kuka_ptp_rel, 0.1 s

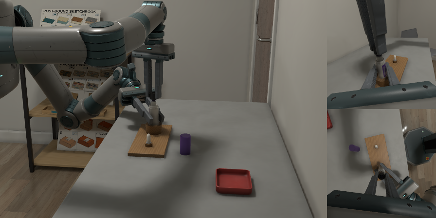R joints 92 14 -83 92 -88 98 -166, 598 5 926, 0 0 -100, -90 43 0, 24. L joints 19 15 -20 120 53 -65 158, 604 -6 844, 49 -80 -34, -86 -52 0, 30. Torso joints 608. Base. Camera 678 -1363 1312, -3 95 -31, 100 4 0

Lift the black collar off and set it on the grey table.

R: PTP_REL {A1 0.80, A2 -0.24, A3 0.44, A4 -0.71, A5 0.66, A6 0.66, A7 1.12}
R: GRIP(0.1)
L: GRIP(0.0)
